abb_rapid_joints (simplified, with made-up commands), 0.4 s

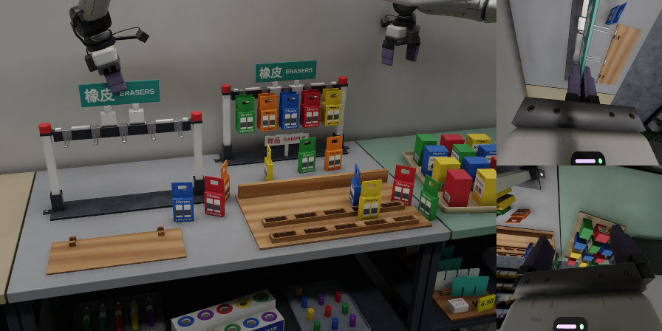R joints 20 49 -38 106 51 -91 32, 431 -329 1155, 0 1 -100, 7 -100 -1, 94. L joints 75 68 -109 71 113 -61 -111, 461 552 1182, -6 -25 -97, -97 24 0, 3. Torso joints 719. Base. Camera -835 868 1583, 80 -42 -43, -46 -89 0
T_ROB_R: MoveAbsJ [20.3,49.0,-37.7,106.1,50.8,-90.6,32.2], v10, fine, tool0;
T_ROB_R: g_MoveTo 94.0;
T_ROB_L: MoveAbsJ [74.7,68.4,-108.9,70.5,113.1,-61.3,-111.3], v10, fine, tool0;
T_ROB_L: g_MoveTo 3.2;
Set_torso [719.5];
Set_base [0.0,0.0,0.0];

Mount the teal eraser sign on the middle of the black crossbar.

T_ROB_L: MoveAbsJ [72.3,66.8,-108.4,67.9,114.2,-60.0,-113.0], v50, fine, tool0;
T_ROB_L: g_MoveTo 0.3;
Set_base [0.0,0.1,0.0];
